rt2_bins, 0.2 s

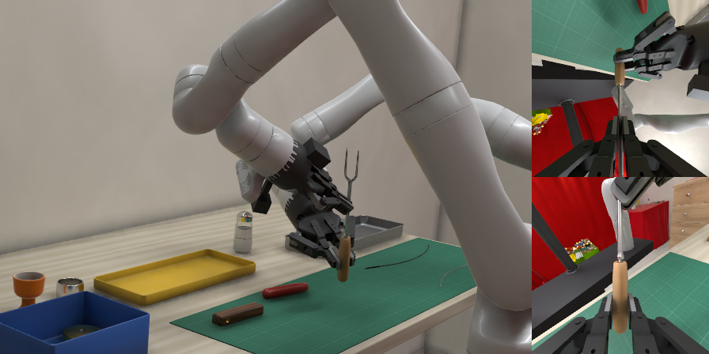R 419 21 97, -76 51 -40, 63 74 -25, 18. L 397 99 208, -44 -73 -52, 58 -67 46, 5. Camera -153 1389 501, 46 -87 -18, -87 -48 7

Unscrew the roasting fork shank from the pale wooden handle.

0 128 128 128 128 128 128 255 126 131 127 120 158 185 255
